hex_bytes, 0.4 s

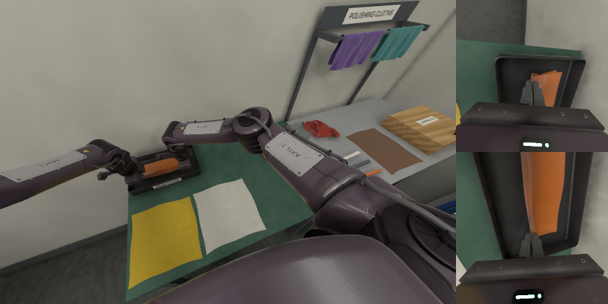R -213 633 473, -12 94 31, -35 -33 87, 2. L -408 634 397, -12 94 31, -35 -33 88, 2. Base. Camera 683, 0 76 66, 100 0 0

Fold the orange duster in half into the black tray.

808726873837817807FFF7F9720874826806800FFF800800800
